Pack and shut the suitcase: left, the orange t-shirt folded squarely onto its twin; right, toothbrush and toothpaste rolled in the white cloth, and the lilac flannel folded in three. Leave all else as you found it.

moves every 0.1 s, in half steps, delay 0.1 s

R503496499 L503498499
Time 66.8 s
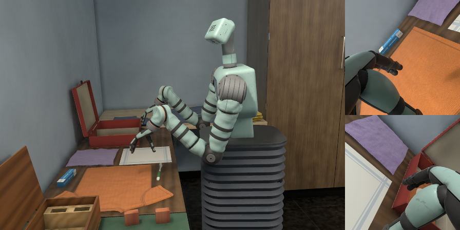C514 R465619690500600501400500507081t513490603i518589604m503590605e542624695 L462626590500600500600500494081t513510603i518411604m503410605e541626573

R503504499e499506497 L503504499e492508480
R501520498e496522494 L501518498e482524451
R501536498e494540490 L501536498e472538435
R501546498501500498500e495550488 L499548497501500498500e470544427
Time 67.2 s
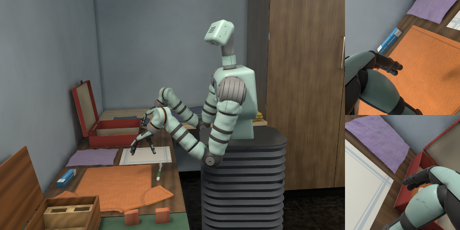C514 R465624690500600500400500507081t513490603i518589604m503590605e542629694 L462631590500600499600500494081t513510603i518411604m503410605e538631563

R500550500e497552487 L499552497e467540423
R500542500e495550488 L502542501e469536437
R503534499e490548484 L504532500e470534453
R503526499499500502500e484548478 L503524499e476538477
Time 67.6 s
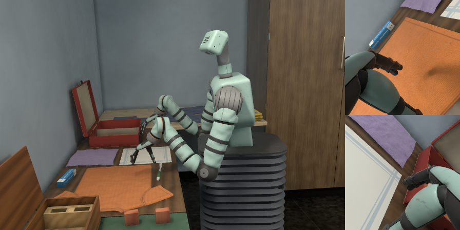C514 R465635690501600501400501507081t513490603i518589604m503590605e541640691 L462642590501600500600499494081t513510603i518411604m503410605e532640549

R503512499e477540470 L501512498e483538503
R503498499502500501500e481520475 L501500498501500503500e491520509
L502494501e497502501
L504496500500500500500
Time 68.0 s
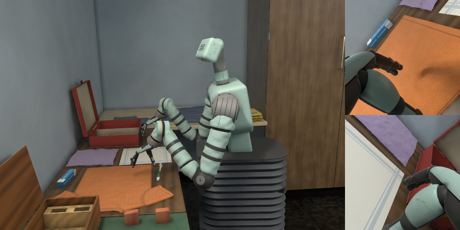C514 R464636690500600501400500507081t513490603i518589604m503590605e537646686 L462644590500600500600500494081t513510603i518411604m503410605e529645550

hold
hold
R501500485t500505501i500495501m500495500e502500510 L504498488t500495501i500505501m500505500
R501498467500498500500t500510501i500490501m500489500e504498520 L510498476500502500500t500490501i500510501m500511500
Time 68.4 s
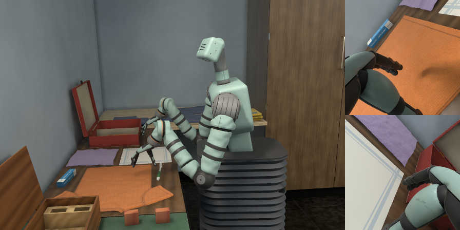C514 R465636689500600501400500507081t513490604i518588605m503589605e538645687 L462643589500600500600500494081t513510604i518412605m503411605e530645549

R504498453t500511501i500488501m500488500e501498525 L515498465500504500500t500489501i500512501m500512500
R504498444497498501500t500513500i500488500m500488500e497496528 L519498458500504500500t500487500i500512500m500512500
R502500434498496499500t500512500i500489500m500488500e492494525 L522500453500504500500t500488500i500511500m500512500
R502502425t500511500i500490500m500489500e485490517 L524500447500504500500t500489500i500510500m500511500
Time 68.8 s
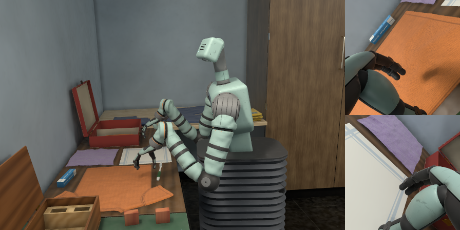C514 R465637678500600501400500505059t513503605i518574606m503576605e538645691 L465644581500600500600500491059t513497605i518425606m504424605e533645544

R501506418498496499500t500509500i500495500m500496500e481492511 L526500444500504500500t500491500i500505500m500504500
R500508415498494499500t500502500i500499500m500499500e478494500 L527502442498506499500t500498500i500501500m500501500
R501512413498494499500t500505500i500496500m500498500e477496484 L530504441498506499500t500495500i500504500m500502500
R499512412497494501500t501516497i500488498m500492499e472492488 L531504442500506500500t501484497i500512498m500507499
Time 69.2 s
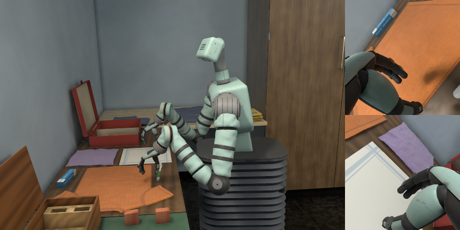C514 R465639660500600501400500502044t513512605i518568606m503569605e534643693 L471644569500600500599500487044t513488605i518432606m504431605e542643533

R499514412499494502500t500502500i500498500m500499500e470488489 L531504446500506500500t500498500i500502500m500501500
R499516417500494500500t500496500i500503500m499500500e463484493 L531506451500506500500t500504500i500498500m500501500
R498518423498494499500m500502500e465484489 L531506453500504500500m500498501
R498520428i500503500e466484487 L529506456498504499500i500497500m500499500
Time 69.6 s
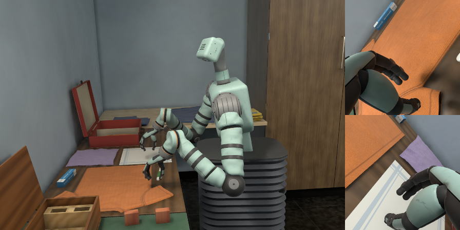C514 R464643638500600501400500497039t513514604i518566605m503566605e525640689 L478646555500600500598500482039t513486604i518435605m504434605e558639521

R497518434498496499500t500498500e464482491 L527508464498504499500
R498520441e462480495 L526512471500504500500
R497524452e467478499 L523516476
R497526461e477486497 L522522479
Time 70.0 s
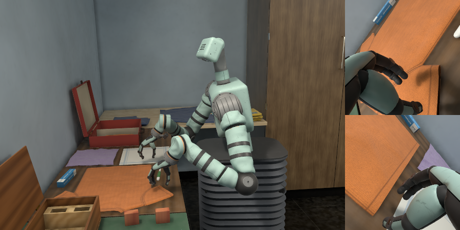C514 R463649625500600501400500495041t513512604i518566605m503566605e518636687 L484649548500600500598500480042t513488604i518434605m504433605e568636519

R497524470 L516522486
R500520478 L512516490
R501510489 L509508496
hold
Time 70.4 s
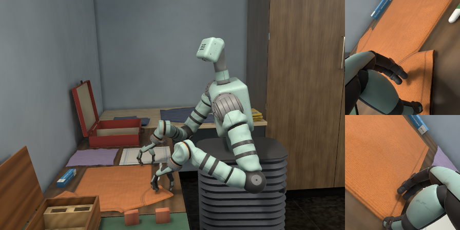C514 R463654619500600500400500495041t513512604i518566605m503566605e516635685 L486654545500600500598500480042t513488604i518434605m504433605e574635520

hold
R501496503
hold
hold
L501494503
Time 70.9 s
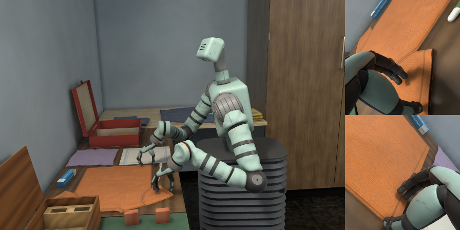C514 R462654619500600500400500495041t513512604i518566605m503566605e516635685 L486654545500600500598500480042t513488604i518434605m504433605e574635520

R503494504 L503494504
hold
hold
hold
R502500501 L502500501
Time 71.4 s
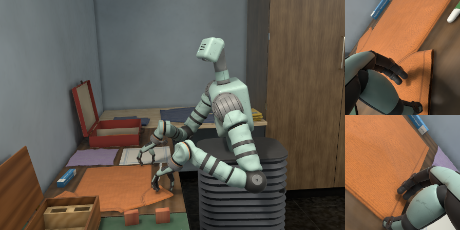C514 R463653620500600500400500495041t513512604i518566605m503566605e516635685 L487653546500600500598500480042t513488604i518434605m504433605e574635520

R502506501 L502506501
R502510501 L501512503
R502506501 L501512503
R501502503 L502508501
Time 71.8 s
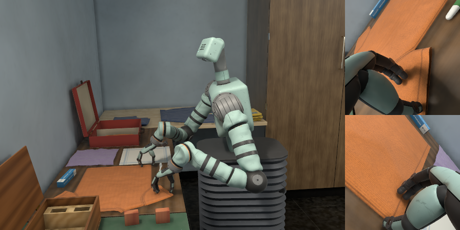C514 R463655619500600500400500495041t513512604i518566605m503566605e516635685 L486656546500600500598500480042t513488604i518434605m504433605e575636521

R502500501 L502506501
R502500501 L502504501
R504502502 L502504501
R502504501
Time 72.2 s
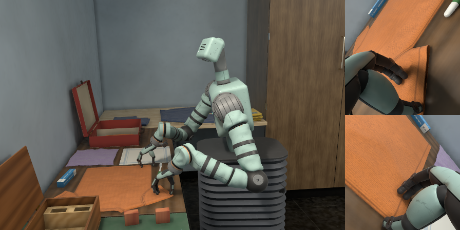C514 R463656620500600500400500495041t513512604i518566605m503566605e516635685 L486657546500600500598500480042t513488604i518434605m504433605e576636522

L502502501
R502502501 Lm500501500
hold
Rm500501501
hold
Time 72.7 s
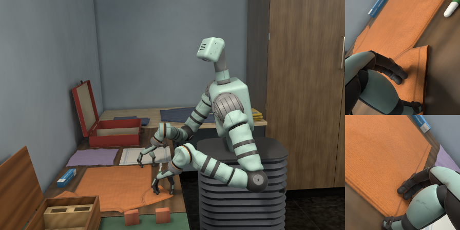C514 R463656619500600500400500495041t513512604i518566605m503566605e516635686 L487657546500600500598500480041t513488604i518434605m504433605e576636522

Lm500501501
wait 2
R500502500t500505500i500495500m500495500 Lt500495500i500505500m500505500
R497502501 L499502502
R497502501t500505500i500495500 L497502501i500505500m500505500
R497502501t500504500i500495500m500495500 L497502501t500496500i500505500m500505500
Rt500504500i500495500 L497502501t500496500i500505500m500505500
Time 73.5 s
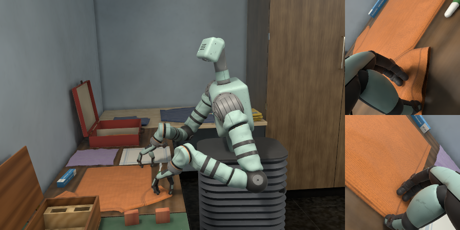C514 R462656619500600500400500495033t513517604i518563605m503562605e516635686 L486657546500600500598500480034t513485604i518438605m504438605e575636522

R499502502t500504500i500495500m500496500 L497502501t500496500i500505500m500505500
R497502501t500504500i500495500m500496500 L499502502t500496500i500505500m500505500
Rt500504500i500495500m500496500 L499502502t500495500i500505500m500505500
R499502502t500504500i500495500m500496500 L497502501i500505500m500505500
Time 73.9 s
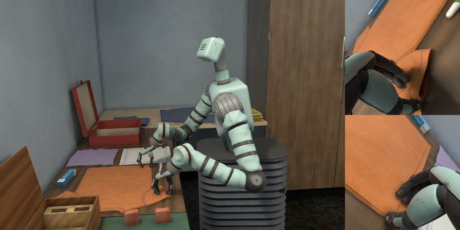C514 R461656619500600500400500495024t513521605i518558605m503557605e516634686 L485657546500600500598500480027t512483604i518443605m504443605e574636522

R497502501t500504500i500495500m500496500 L496502503t500495500i500505500m500505500
Rt500504500i500495500m500496501 L496502503t500495500i500505500m500505500
R500502500t500504500i500495500m500496501 L497502501t500494500i500505500m500505500
R497502501t500504500i500495500m500496500 L497502501t501494500i500506500m500505500
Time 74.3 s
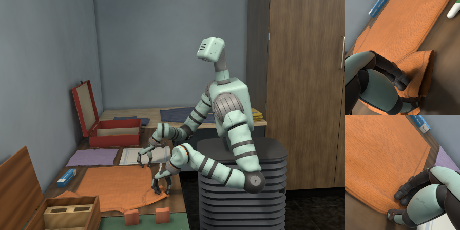C514 R460656619500600500400500495015t513525605i518553605m504552605e515634685 L484657546500600500598500480018t512479605i518449606m504449605e573637521

Rt499505500i500495500m500495500 Lt500494500i500506500m500505500
R499504502t499505500i500495500m500495500 L499502502t500494500i500506500m500505500
Rt500505500i500495500m500495500 Lt500493500i500506500m500505500
R502502501t500506500i500494500m500495500 Lt500493500i500507499m500506500
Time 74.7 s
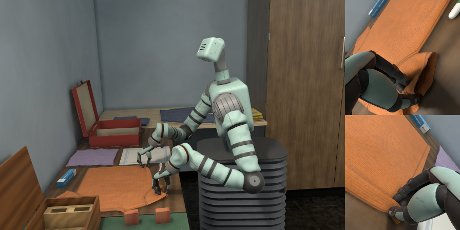C514 R459656619500600500400500495005t513530605i518547606m504547605e515634685 L484657546500600500598500480007t512474605i518455606m504454606e572637521

Rt500506499i500494499m500495500 Lt501493499i500506498m500506499
Rt500507499i500493498m500495500 Lt501492499m500506499
Rt500505499i500497499m500494500 Lt501490497i499505498m500502498
Rt500510497i499494498m500498499 Lt503478491i498513494m500506496
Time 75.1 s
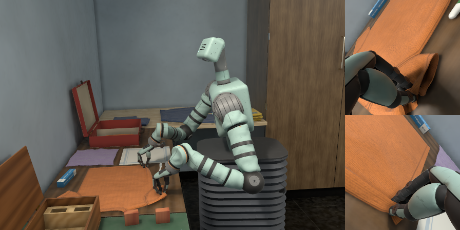C514 R459656619500600500400500495001t513530606i518544606m503543606e515634685 L484657546500600500598500480000t512471605i518459605m503459606e572637521

Rt502523491i498486494m501494496 Lt505467483i497520489m501510494
Rt504535482i497478489m501490493 Lt505466481i497523487m501511494
Rt505537479i497476487m501488493 Li497522487
Lt506467482
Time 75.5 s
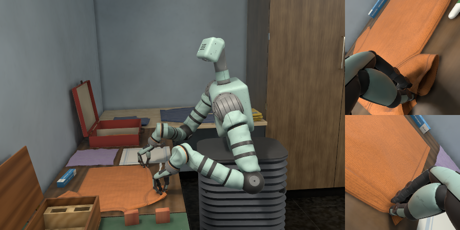C514 R460656619500600500400500495000t512531605i518543606m503542605e515634685 L484657546500600500598500480000t511468605i518460605m504460605e572637521

hold
Rm501489494
R502498501 L500494500
R502492501500500496500e489492504 L499484502499498497500
R500488500499498493500e482484504 L497474501498496495500
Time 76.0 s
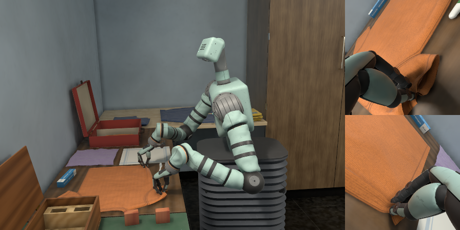C514 R460656619501600500400501495000t512532605i518543606m505542605e514633685 L483656546501600500598499480000t512468604i518460605m504460605e571637521

R497484501499498493500e481484502 L495466502497496492500
R497482501500500491500e485488495 L492462503497496492500
R497482501500500491500e488490489 L486460502498494490500
R493482501501500489500e485486490 L478458500499494488500
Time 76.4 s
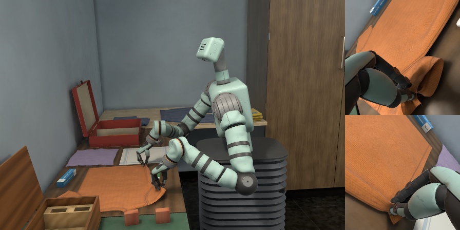C514 R459654619506600500400506494000t512532605i518543606m505542605e511631685 L482650546506600499598494483000t512468604i518460605m504460605e564636517

R488480501501500489500e478480491 L471458499499494488500
R486480502501500489500e472476493 L464458500499494488500
R484480501502500487500e471474492 L455458500497492487500
R481482502500500487500e471472492 L447460498497492487500
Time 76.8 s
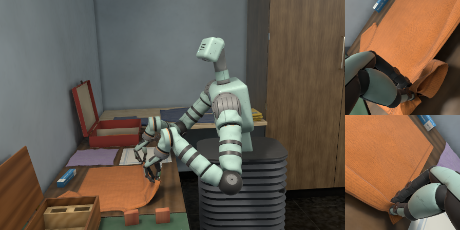C514 R457650619514599501401514494000t512532605i518543606m505542605e507627683 L476642546515599498598485488000t512468604i518460605m504460605e547631511

R479484501500500487500e470468494 L443464498499492488500
R478486500500500487500e471466492 L440470499499492488500
R478486500500500487500e473466491 L438478498500492487500
R478490500500500487500e473468491 L438486498500492487500
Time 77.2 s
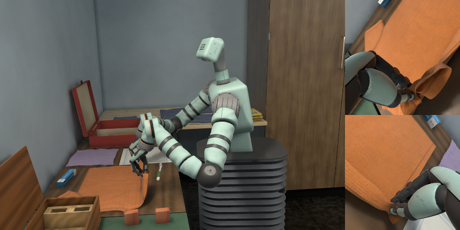C514 R452647619525597502403525494000t512532605i518543606m505542605e500620682 L463635545525597498597475494000t512468604i518460605m504460605e528620507

R478492500499500488500t505536480e475468492 L438490498499492488500
R479494501501500489500e479470492 L442496500500492491500
R481496502500500491500e482472491 L449500499499494493500
R484498501500500491500e486478488 L456504498499494493500
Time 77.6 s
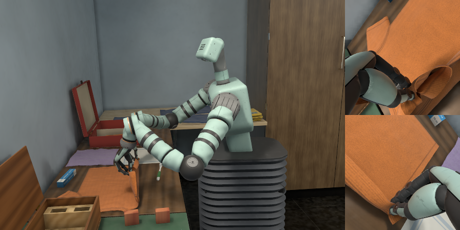C514 R447646618535594502406535495000t512532605i518543606m505542605e495613680 L449633545535594500594465500000t512468604i518460605m504460605e513614510

R487500500499500493500e489484486 L460506500501494494500
R490500502499500493500 L468508502501496494500
R493500501500500496500 L475508501500498496500
R496500500499500497500 L485504499499498497500
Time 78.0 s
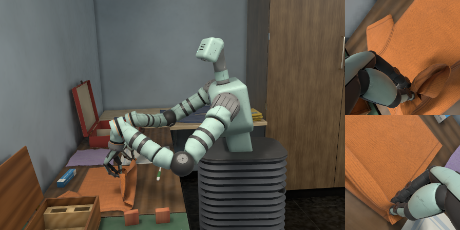C514 R443647618541591502409541495000t512532605i518543606m505542605e492610677 L440635544541591502591459504000t512468604i518460605m504460605e506613516

hold
R504496502500500500500
L503496504
hold
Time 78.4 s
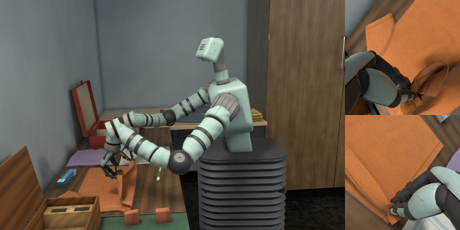C514 R442647618542591502410542495000t512532605i518543606m505542605e492609676 L437636544542591502590458505000t512468604i518460605m504460605e504612517

hold
hold
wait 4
R499498502 L497500501
R495500502501500498500 L488506501499500497500
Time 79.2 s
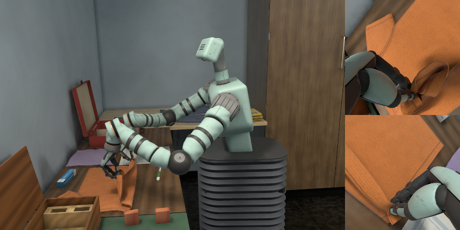C514 R442647618542591502410542495000t512532605i518543606m505542605e492609676 L437636544542591502590458505000t512468604i518460605m504460605e504613518

R492502503500500496500 L482514500
R490504502500500496500 L478518500499500497500
R488506501500500496500 L478522500500500496500
R487508503500500496500 L478526500500500496500
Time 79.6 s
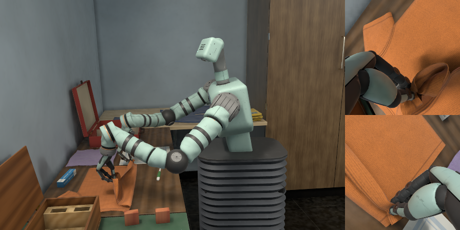C514 R440649618546589503411546495000t512532605i518543606m505542605e491607674 L432641544546589502589454505000t512468604i518460605m504460605e500613522

R490508502500500496500 L478530500500500496500
R490508502 L481530502
R492510503501502498500 L486528502499500497500
R495510502502502496500 L488526501
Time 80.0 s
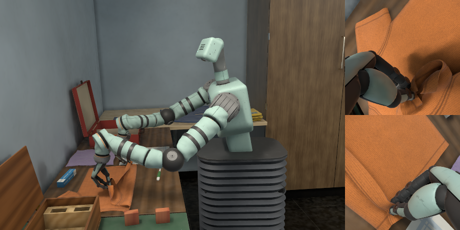C514 R437651618548588503412548495000t512532605i518543606m505542605e490605671 L428648543548588502587452505000t512468604i518460605m504460605e498613526

R497506501499500497500 L493520501501500498500
R499504502 L497514501
L499506502
R502498501500500500500
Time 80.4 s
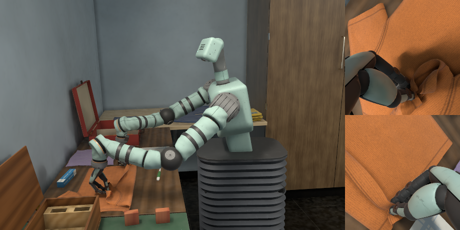C514 R436653618550587503413550496000t512532605i518543606m505542605e490604669 L426653543550587503587450504000t512468604i518460605m504460605e496613528

hold
R504496502
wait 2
R505496503
L504494502
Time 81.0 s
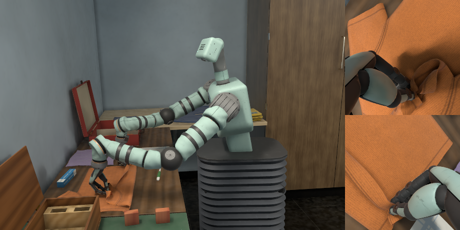C514 R436653618550587503413550496000t512532605i518543606m505542605e490604668 L425653543550587503587450504000t512468604i518460605m504460605e496613529

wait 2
L504496502
hold
Rt504532483i497481490m499492494 Lt505471485i497518490m500507495
Rt502513494i499497497m499505498 Lt503489495i499500499m499494499
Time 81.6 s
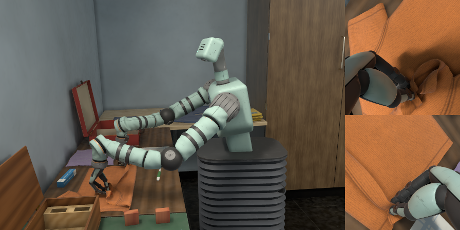C514 R436653618550587503413550496000t512532605i518543606m504542605e490604669 L426653543549587503587450504000t512468604i518460605m505459605e496613528

Rt501490499i500517500m499519500 Lt501511500i500481501m499483501
Rt501480499i500521500m500522501 Lt501520500i500477501m499480501
Rt501476500i499521500m501518501 Lt501524501i499478500m499483500
Rt500484500i499514499m501511500 Lt500515500i500486499m500487499
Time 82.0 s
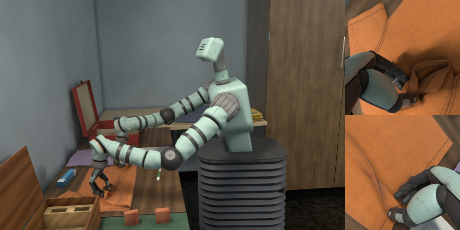C514 R436653618550587503413550496024t513522604i518558606m503559605e490604669 L426653543550587503587450504023t513479604i518443606m504443606e496613528

Rt500494500i500506500m501505500 Lt500506500m500493500
Ri500501500 Li500498500
Rt500501500 Lt500499500
Lt500499500
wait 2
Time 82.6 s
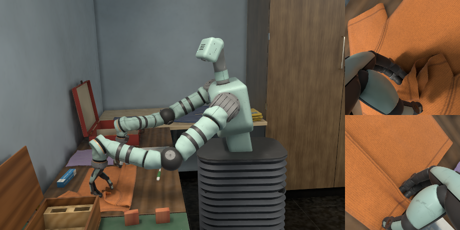C514 R436653618550587503413550496042t513512604i518566605m504566605e490604669 L426653543550587503587450504041t513488604i517434605m504434606e496613528

hold
R503496504499500502500 L504496502499500502500
R503496504500500504500 L504496502499500506500
R504496502500500509500 L504494502498498508500
R504496502499500511500 L502494501499500511500
R501496503498500513500 L499496502498500513500
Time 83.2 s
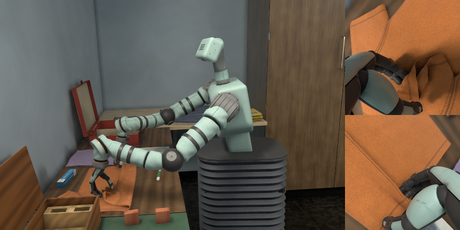C514 R436653618546589503412547495042t513512604i518566605m504566605e491606670 L426653543546589502588454505041t513488604i517434605m504434606e497614527

R499496502499500515500 L497496501498500513500
R496494503499500515500 L496494500499500515500
R495494502498500517500 L494496499500500518500
R491496500499500520500 L491496500499500520500
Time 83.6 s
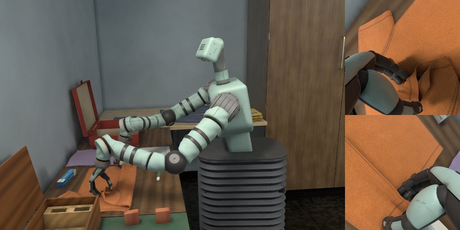C514 R434653618535594502407535495042t513512604i518566605m504567605e492609675 L424652543535594502593465505041t513488604i517434605m504434606e501617525

R488496501498500521500 L488494501498500521500
R486496502498500521500 L487496500498500521500
R482496500500500522500 L482496500498500521500
R478494500500500522500 L475494501498498521500
